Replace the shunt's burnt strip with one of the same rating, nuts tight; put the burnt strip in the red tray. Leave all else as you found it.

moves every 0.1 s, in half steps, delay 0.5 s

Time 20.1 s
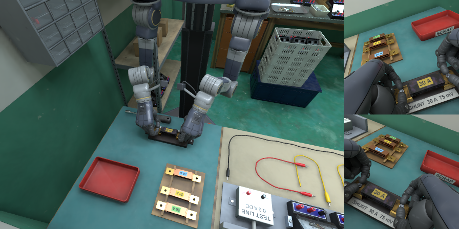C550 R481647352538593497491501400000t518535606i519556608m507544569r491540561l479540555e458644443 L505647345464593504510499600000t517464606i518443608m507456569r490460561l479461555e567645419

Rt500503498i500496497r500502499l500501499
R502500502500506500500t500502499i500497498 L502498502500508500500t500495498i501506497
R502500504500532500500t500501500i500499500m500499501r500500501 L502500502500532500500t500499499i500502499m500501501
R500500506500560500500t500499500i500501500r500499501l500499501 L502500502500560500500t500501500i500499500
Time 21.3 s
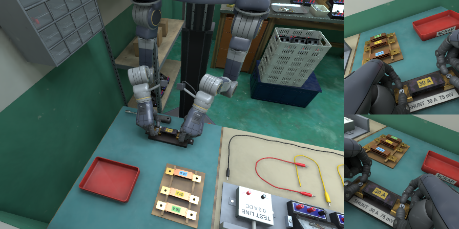C550 R482647352536593491474501404003t518533606i519558609m507543564r490541558l478540552e460645445 L505647346465593511527499596003t518467606i518441608m507457564r490459557l478459552e567645417

R500498504500500500500m500500506r500500506 Lm500500504r500500502l500500503
R500500502t500505500i500495500m499500506r500500507l501499506 Lt500495500i500506499m499500504r500500506l501500504
R500500500502498500500i500496500 L498500502500498500500
Ri500495500 L500500502498496502500
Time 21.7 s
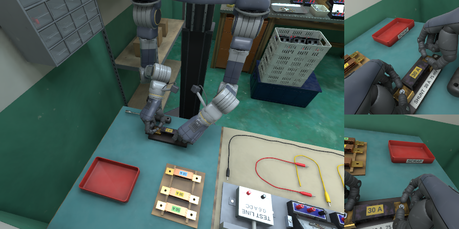C550 R481647351526592472427500431004t518533606i519560608m507543564r490541558l478540552e462645444 L505647345475593527573500568004t518467606i518439608m507457565r490459558l478460553e564642406

R500500502500498500500t500497500i500495500l500500501 Lt500502500i500501500
L500500502500498500500t501499498i501503498r500500499l500500499
R500500502500498500500t500499499i500499499r500500499 Lt501497497i502506496m500500497r500500497l500500497
R502500502500474500500t501504498i501497497m500500499r500500498l500500498 L502500502500476500500t501494497i502508496
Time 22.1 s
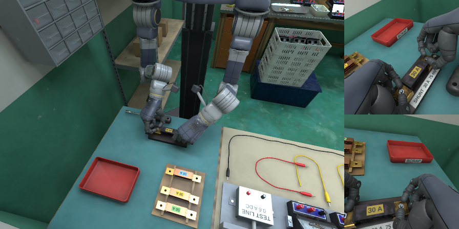C550 R481647352526593472427500432003t518534606i519561608m507543571r490540564l478540556e462645444 L505647346475593528573500568002t518466606i518440608m507457572r490460562l478461557e564642406

R502500500500436500500t501507497i501494496m500500497r500500497l501500497 L504500504500436500500i501507496m500500497r500500497
R502500500500412500500t500507497r500500497 L504500506500410498500t500493497i500508496m500500497r500500497l501499498
R502498498500404500500t500507497i501492497m500500497r500500497l501501497 L502500506500404500500m500500497l501499498
R502500498500402500500m500500497r500500497e450486458 L504500506500402500500m500500497r500500497l501499498
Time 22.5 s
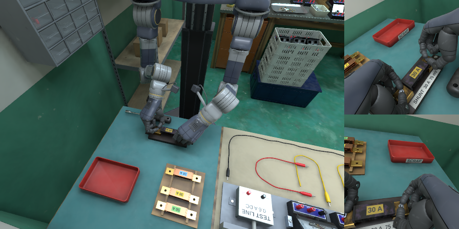C550 R481647352526593473428500431000t518534606i519556608m506543574r490540567l479539560e462645444 L505647346474593526572500570000t518464606i519443608m506457573r490460566l479461560e565643407

R502500498500400500500i502492496m500500497r500500497l500500498 L504500506500400500500m500500497l500500498
R502500500498422500500m500500497r500500497l500500498 L502500506500422500500m500500497r500499497l500500498
R502498502498464498500m500500497l500500498 L502500504500464500500
Rm501500497r499500497l500501498 L502500504500492500500m500499498r500499498l500499498
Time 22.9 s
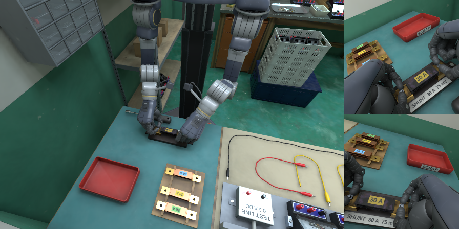C550 R481647352534593486462501408000t518535606i519557608m506543571r491540564l479539557e462645446 L505647345466593514538500593000t518464606i519444608m506457570r490460562l479460556e566645416

hold
Rm500501498r500501498l500501498 L502500504500500500500
Lm500499499r500499499l500499499
hold
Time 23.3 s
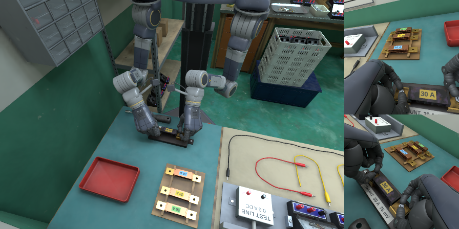C550 R481647352536593511529500404000t518535606i520556608m506543568r491540560l479539555e450641436 L505647345465593489471500596000t517464606i518444608m506457566r490460559l479460554e565645418

R502500504500502502500t500506497i500494496m500501499r500501499l500501499 L502500504500504500500t501494497i501507496
R502500504500526502500t500502499i500498499m501500500r499500500l500501500 L502500502500526500500t500498499i500503499
R502500506500554500500t500499500i500501500m500499500r500499500l500500501 L502500502502554498500t500501500i500499500m500501501r500501501l500501501
R502500506500578500500t500498500i500502500m500499501r500499501l500499501 L502502502502580498500t500502500i500498500
R502502506502594500500t500496501i500503500 L500502500500596500500t500504501i500497500
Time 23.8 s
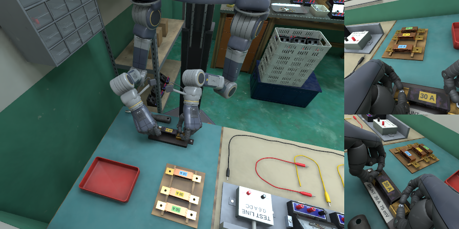C550 R481647352536593512532500405000t518535606i520556608m506544564r491541557l479541551e450641435 L505647345465593487467501594000t517464606i518444608m506455563r490458557l478458551e565645418

R502500506500602500500t500497500 L498500498498602502500t500502500
R502498506500602502500t500499500 L496498496498602502500i500499500
R500498504498586502500 L496496496500586502500
R500496500498548502500 L500496498500546502500i500498500m500500501r500500501
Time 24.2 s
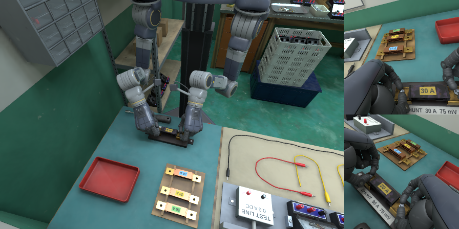C550 R481647352538593502505500400000t518536606i519557608m507544564r490540557l478541552e454643440 L505647345464593498494499600000t518464606i518443608m506456564r490459557l478458552e567645419

Ri500502500m500500503r500500502l500500502 Lm500500504r500500502l501501502
Rm500500505r500500503l501499502 Lm500500506r500502503l501501504
Rr500500503l501499502
Ri499500500m500500504r500500503l501499502 Lm500500503r500500502l500501502
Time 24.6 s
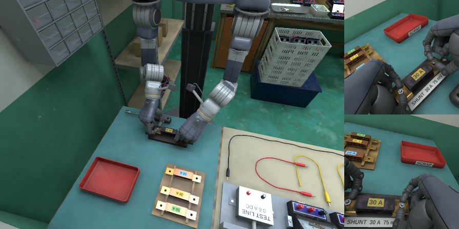C550 R481647352529593477436501423004t518533606i519560608m506544564r490540557l478541552e462645446 L505647346472593524564500577004t518467606i518440608m506456564r490459557l478459552e565644412

Rm500500503r500501503l501499502 Li499501499r500500501
Rr500500502l500500502 L498500500r500499501l500500501
R500500502r500500502l500500502 Lr500500502
L500500502m500500502l501500502
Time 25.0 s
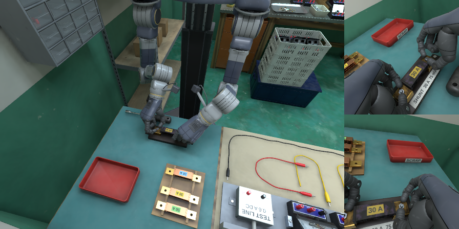C550 R481647352525593473427500432005t517533606i519561608m506544568r490540560l478540554e462644444 L505647346474593527573500568004t518467606i518438608m506456569r490460560l478460555e564642407

Rl500500501 Lr500500502
Rm500500501r500500501l500500501
Rt500502500i500497499m500500503r499500502l500500502 Lt500498500i500502500m500500503r499499503l500500502
Rt500505501i500495500 Lt500496500i501505500m500500502
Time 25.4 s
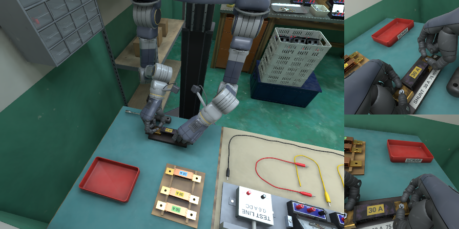C550 R481647352525593473427500432005t517533606i518561608m506544571r491540563l479539556e462644443 L505647346474593527573500569004t518467606i518439608m506456571r491460562l478460556e564642407

R500498502500498498500t500504500i500495500 L502498502
Rt500503500i501495500r500500501 L502498502500498500500i501505500
R500500500500498500500t500497499i500499499 Lt500503500i500505500
Rt500500498i500497498m500500499r500500499 L500500502500498500500t500501500i500501499
R502500502498494500500t501503497i501496497m500500497r500500497l501500498 L500500502500496500500t500498498i500504497m500500498r500500498l500500498
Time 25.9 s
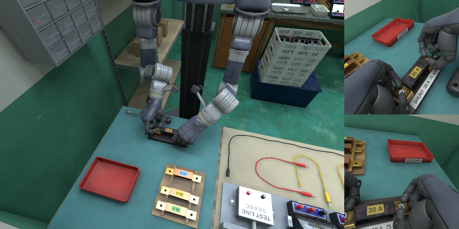C550 R481647352525593473427500432003t518534606i518560608m507543573r490540565l478539559e462644444 L505647346474593527573500569003t518466606i518439608m506457573r490460565l479461559e564642407

R502500502500464500500t501503499 L502500504500466500500t501494497i501506496m500500497r500500497
R500500500500428500500t500503499i501495498m500500497r500500497l501500497 L504500504500426500500t501493497m500500497l501500497
R500500498500408500500t500504499m500500497r500500497 L504500506500406500500t501492497i502508496m500500497r500500497
R502500498498402500500t500505498i501494497m500500497l500500498e463492473 L504500506500402500500m500500497r500500497l501499498
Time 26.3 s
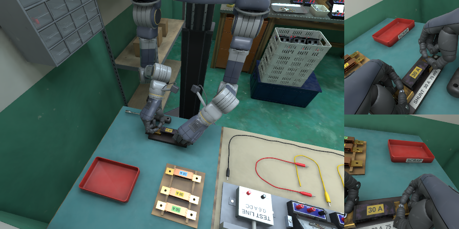C550 R481647352526593473428501431000t518535606i519557608m507543574r490540566l478539559e462644444 L505647346474593527572500569000t518465606i519444609m506457574r490460566l479460560e564642407

R502500498498400500500t500506498i501493497m500500497r500500497l500500498 L502500506500402500500m500500497l501500498
R504500498500402500500t500506497m500500497l500501498 L502500506500404500500m500500497r500500497l500500498
R504498500500434500500t500507497i501492496m500500497r500501498l501501498 L500498504498434500500m500500497l500500498
R502498502498474500500 L500498502498472500500
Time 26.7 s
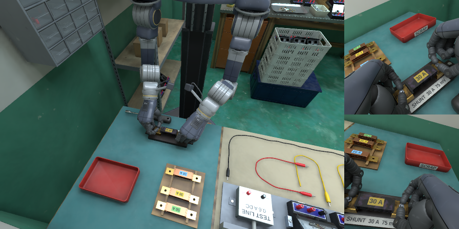C550 R481647352534593485458501409000t518535606i519556608m507544571r490540563l479539557e462645447 L505647345466593516542500591000t518465606i519444608m506457571r490460563l479460557e566644413

Rm500500497r500501498l500501498 L502498502500494500500m500500497r500499497l500499498
Rm500501498r500501498
R502500502500502500500t500506497i501493496 L500500502500502500500t501494497i500507496
R502500504500524500500t500503499i500497499m500500501r500500501 L500500502500524500500t500497499i500503499m500500501r500500501
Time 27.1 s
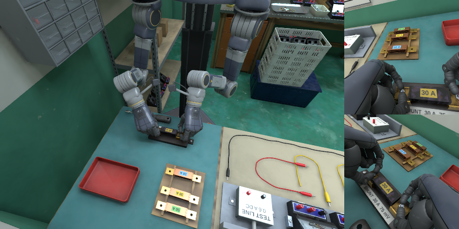C550 R482647352536593511528501404000t518535606i519556608m507544567r490540560l479540554e451642437 L505647345464593490473500596000t518464606i520444608m506456567r490460560l479460555e566645419

R502500506500552500500t500499500i500501500l501500501 L500500500502552500500t500501500i500499500l500501501
R502502506500576500500t501498500i500502500 L500502500502578500500t500502500i500498500
R502502506502594500500t501495502i500503500l500499501 L500502500500594500500t500504500i500497500
R500500506500602500500t500496500 L498500498498600500500i500497500
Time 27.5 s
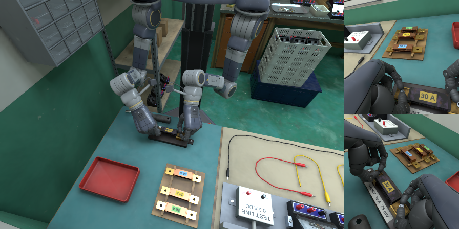C550 R482647352536593512533500406000t518535606i519556608m507544564r490541557l478541552e449641435 L505647345465593487467501594000t518464606i520444608m506456564r490459557l478459552e565645418

R500498506500602502500t500499500 L498498498498600502500t500501500
R502498504500588500500 L498496498498588502500i500497500m500500501r500501501l501500501
R502498500498552500500 L498496498498552502500i499498500m500500505r500501503l501501503
R500498502i500502500m500499503r500500502l501500502 Lm500500506r500502503l501501504
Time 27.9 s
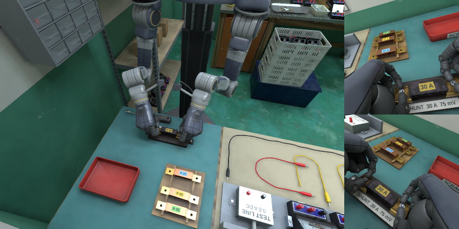C550 R482647352538593497489501401002t518534606i518558608m507544565r490541559l479541553e456644442 L505647346463593505512499599001t518465606i520442608m506456565r490459558l478460553e567645419

Rm500499504 Lm500500505r500500502
Lr500500502
Rr500499501
Rt500502500i500498499m500501506r500499505l500499505 Lt500499500i499502499m500500503r500499504l500500502
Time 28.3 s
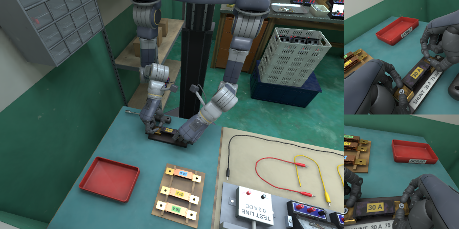C550 R481647352527593473429501430005t518532606i518560608m507544565r490541559l478540553e462645445 L505647345474593526571500570004t518467606i520439608m506456566r490460559l478460554e565643408

R500500500t500505500i500494500 Lt500495500i500505500l500500502
R502500500500498502500 L500498502502498498500i500505500
Ri501495500 Li501505500
R500500500500496500500t500498500i500499499 L500500502500498500500t500503500i501505500
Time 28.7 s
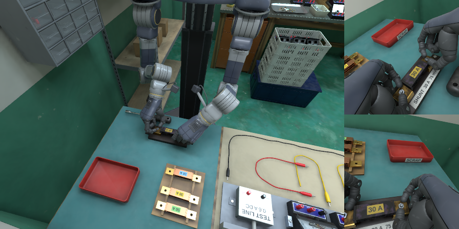C550 R481647352526593473427500432005t518532606i518561608m507543569r490541561l479540555e462645444 L505647346474593527573501568004t518467606i519438608m506457571r490461562l479461557e564643407

R500500500t501501498i501496497m500500499r500501499l500500499 L500500502t500502499i500501499
R500500502500496500500t501504497i501494496m500500497r500500497l500500497 L502500502500496500500t500498498i500503498m500500499r500500499l500500499
R502500500500468500500t500503498i500496498 L502500504500466500500t501494497i501506496m500500497r500500497l501500497
R502500500500428500500t500505498i501495498m500500497r500500497l501500497 L504500504500428500500t501493497i501507496
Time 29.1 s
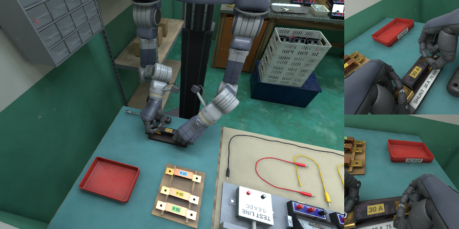C550 R481647352526593473427500431000t518536607i518557609m507544574r490540566l479539560e461645444 L505647346475593528573499569000t517464607i518443608m506457574r490460566l479461559e564642406

R500500498500406500500i501494498m500500497r500500497l501501498 L504500506500406500500t501492497i502508496m500500497r500500497
R500500498500400500500t500506497i501493497m500500497r500500497l501501498 L504500508500400500500m500500497r500500497l501500498
R502500498498398500500t500507497m500500497r500500497l500500498e444484454 L502500508500398500500m500500497l501500498
R502500498498400500500t501508496i502492496m500500497l500500498 L500500506500398500500m500500497r500500497l500500498
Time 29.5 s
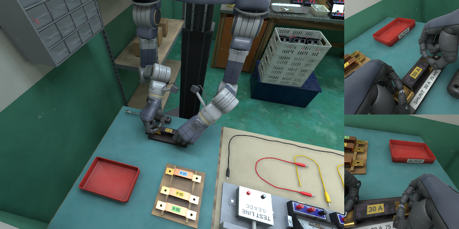C550 R481647351527593475432500427000t518535606i519556608m507544572r490540564l479539558e461645444 L505647345473593526569499573000t517465606i519444608m506457574r490460565l478461559e564643407

R502500500498428500500 L500500504498428500500i500509495m500500497r500500497l500500498
R502498500m500500497r499501498l500501498 L500498502498470500500
R502498502500494500500m500500497 Lm500500497r500499497l500499498
Ri500493496l500501498 L502500502
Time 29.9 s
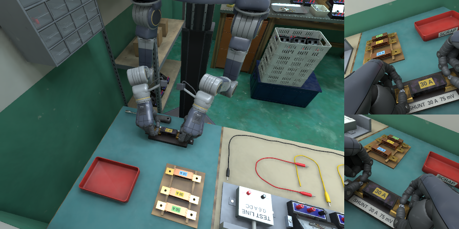C550 R482647352537593499495501400000t518535606i519556608m507544569r491540560l479540555e459644444 L505647345463593503506499600000t518464606i520444609m506456570r490460562l479461556e567645419

Rm500501498r500501499
Rl500501499 Lt501493496m500499498r499499499l500499499
R502500502t500505497i501495497r500501499
R504500504t500504498i501496498r500502499
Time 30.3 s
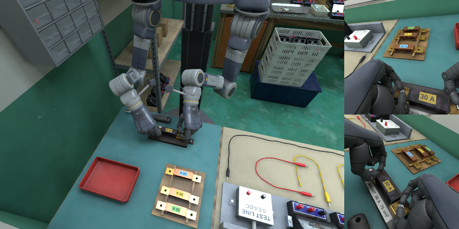C550 R481647352535593513536500407000t519535606i520555608m507544565r490540558l479540553e449640434 L505647345465593486464500593000t517464606i518444609m506456566r491460559l479461553e564645417

Rm500500501r500501500l500500501 Lr500498499l500499499
hold
Rt500505497i501495497
Rt500506497i501494497l501500500
R504500504500502500500t500504498i500496498 L502500504500502500500t501495498i501506497
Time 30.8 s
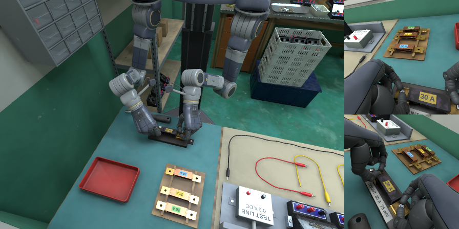C550 R482647352535593513536500407000t518535606i519556608m507545563r490542556l478542551e449640434 L505647345465593487464500593000t517464606i518444609m506456563r490459557l478459551e564645417

R502500504500512500500t500501500i500499500l500500499 L502500504500510500500t500499499i500501499
R502500504500528500500t500499500i500501500l499500500 L502500502500528500500t500501500i500499500
R502502506502558500500t500497501i500503500 L500502502500560500500t500503501i500497500
R502502506502584500500t500496500i500504500 L500500500500586500500t500504500i500496500
R502498506500596502500 L500498498500594500500
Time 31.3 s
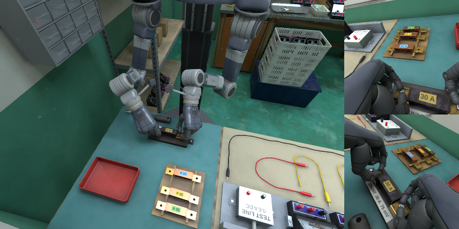C550 R482647352535593513536500407000t518535606i519556608m507545564r490542557l478542552e449640434 L505647345465593487465500593000t517465606i518444609m506455563r490457556l478458551e564645417

R502498504500596502500 L498498496498596500500t500501500
R500500504500596500500t501501500 L498498496498596502500t500499500
R500500502498584500500 L498496496500584502500t500499500i499499500m500501505r500502504l500502504
R500498500498548502500t500501500 L498496500500548502500m500500506l500501503
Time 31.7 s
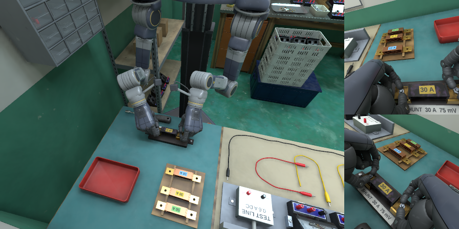C550 R482647352538593502504501400003t518534606i519558608m507545564r490542557l477542552e454643440 L505647346463593500497499600002t518466607i518442608m506455563r490457556l478458551e567645419

R500498502i500501500m500499502r500499501l501500501 Lm500499507r500502507l501502506
Lm500500506r500500504l501501503
Rm500500501 Li500500499m500501504r500500503l500500502
R500498500500500500500 Lr500500502l500500502
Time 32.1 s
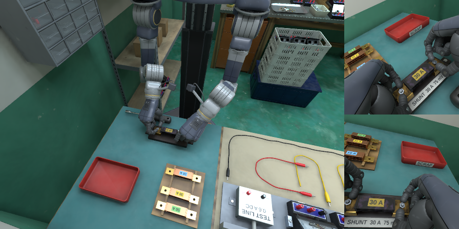C550 R482647352530593477437501423006t518532606i519560608m507545564r490542557l477542552e462645446 L505647346471593524563499578005t518467606i518440608m506455563r490457556l478458551e565644412

Rt500501500i500498499m500499506r500499505l501498505 Lt500499500i500502499m500500502r500501503l500500503
Rt500505500i500494499m499499509r500499508l501497507 Lt500495500i501505500r500501503l501501503
R500500502500498500500i500495500
Ri500495500r500500504 Lt500497500i501505500
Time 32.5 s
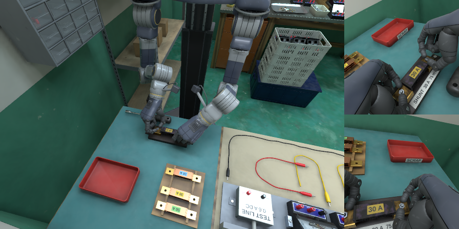C550 R481647352525593473427500432005t518533606i518561608m507544565r490542558l478542552e462645444 L505647346474593528573500569005t518467606i518438608m506456572r490459563l479461556e564642406

R500500502500498500500t500498500i500499500 L500498500498498500500t500503500i500505500
Rt500501498i501496497m500500499r500500499l500501499 Lt500502499i500501499
R500500500500496500500t500504497i501494496m500500497r500500497l501500497 L500500502500496500500t500498498i500503498m500500499r500500499l500500499
R502500500500468500500t500506497i501493496 L504500504500468500500t501494497i501505496m500500497r500500497l500500497
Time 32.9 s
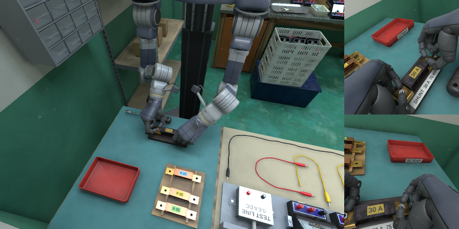C550 R481647352526593473427500432000t518535606i518558608m506543572r490540564l479539558e461645443 L505647346474593528573500569001t518465606i518441608m507456574r490460566l479461559e564642406

R502500500500430500500m500500497r500500497l501500497 L504500504500430500500t501493497i501506497l501500497
R500500498500408500500t501507497i502492497m500500497r500500497 L504500506500408500500t501493497i502508496m500500497r500500497
R500500498500402500500m500500497l500500498 L504500506500402500500m500500497r500500497l501499497
R502500498500402500500m500500497r500500497l500500498e446486456 L502500506500402500500m500500497r500500497
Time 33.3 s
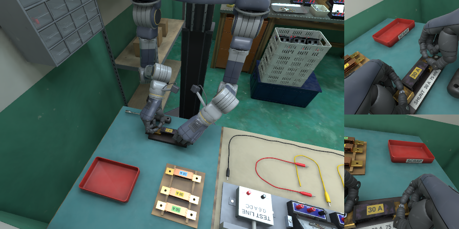C550 R481647352526593473428500430000t518535606i519556608m506543573r490540565l479539559e461645444 L505647345474593527572500570001t517466606i519444608m507456574r490460566l479461560e564643407

R504500498498402500500 L500500506500402500500m500500497r500500497l500500498
R502500500498430500500i500493496m500500497r500501497l500501498 L500500506500430500500m500500497r500500497l500500498
R502500500500470498500 L500498504498470500500
R502500502500494500500m500500497l500501498 L500498502500494500500m500500497r500499498l500499498
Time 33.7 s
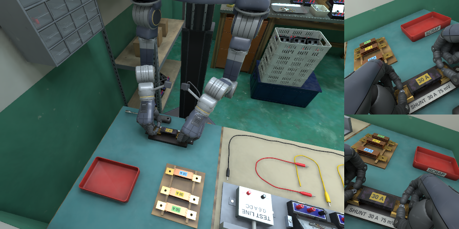C550 R481647352536593491474501403000t518535606i519556608m506543569r490540561l479539555e461645446 L505647345464593510526500597000t518464606i519444608m507456570r490460563l479461557e566645416

Rm500501498r499501498
R502500502500502500500i501494496 Lm500500498
R502500504500522500500t500503498i500497498m500500501r500501500 L500500502500522500500t500497498i500503498m500499500
R500500504500550500500t500499500i500501500r501499501l500500501 L500500500500550500500t500501500i500499500m500500502r500501501l500501501
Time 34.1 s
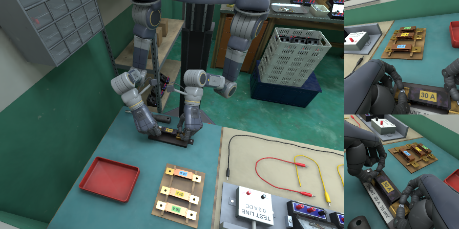C550 R482647352535593512532500405000t518535606i520556608m506543566r491541558l479540553e450641435 L505647345465593488468500595000t518465606i520444608m507456567r491460559l479461553e565645418

R502500506500574500500t500498500i500502500 L500500500500574500500t500502500i500498500m500500502
R502500506500592500500t500496500i500503500 L500500500500590500500t500504500i500497500
R502500506500600500500i500503500 L498500498500600500500t500503500i500497500
R502500504500600502500t500499500 L496500498498602500500t500501500
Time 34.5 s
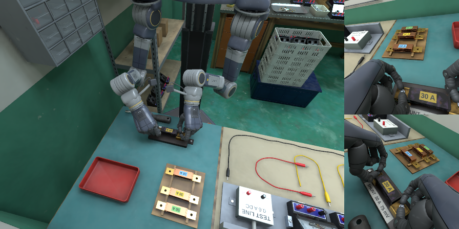C550 R482647352536593512531500405000t518535606i519556608m506544563r490542556l479540552e449641435 L505647345465593489470500595000t518464606i520444608m507456564r491459558l479460552e565645417

R502498504500590502500 L496496498498592502500i500497500m500500501r500500501l500500501
R500496502498556500500 L498496500500556502500i499498500m500501504r500500502l500500502
Ri499502500m500499504r499500503l501499502 Lm500501505
Lr500500502
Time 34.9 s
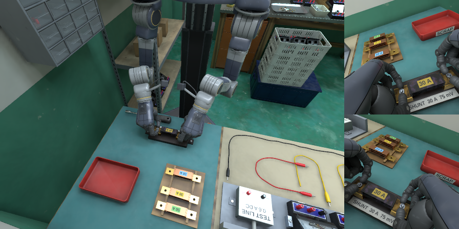C550 R482647352536593490472501404004t518532606i519558608m506544565r491541558l478540552e459644445 L505647346465593511528499596003t518467606i520442608m507456566r491460559l479461553e567645418

Li499500500r500500502l501500502
Rt500501501r500500502l500500502
Rr500500501 Lr500500502
R500500500t501501501l500500501 Ll500500501
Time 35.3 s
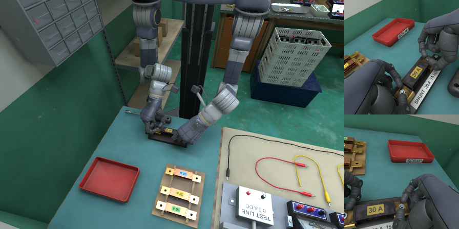C550 R481647351526593472427500432005t517532606i519560608m506544565r491541558l478540552e461645444 L505647345475593528573500568004t518467606i519439608m507457568r491461560l478461554e564642406

R500500500t501500500
hold
hold
Rt500504500i501495500m500501506r500500505l500500504 Lt500495500i500505500m500499503r499499503l500500503
R502500502500498502500 L502498502500498500500
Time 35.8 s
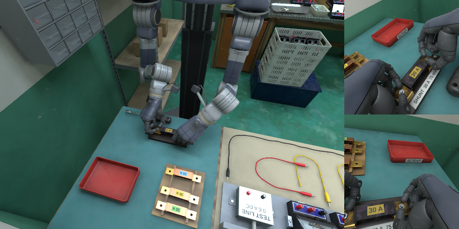C550 R481647352526593472427500432004t517533606i518562608m506543568r490540561l479539556e461645444 L505647346475593528573500568004t518467606i518439608m507457571r491461563l479461556e564642406

Rt500504500i501494500 Li501505500l500500502
R500498502500498500500t500498500i500494500 L500500502498498500500t500503500i501505500
Rt500498499i500498499 L500500500500498500500t500502499i500502498
R500500500500492500500t500502498i500497497m500500499r500500498l501500499 L500500502500490500500t500498498i500504497m500500498r500500498l500500498
R502502500502456500500t500506496i501494495m500500497r500500497l501500497 L504500504500456500500t501494497i501506496m500500497r500500497l501500497
R500500500500422500500t501507497 L504500506500422500500t501493497m500500497
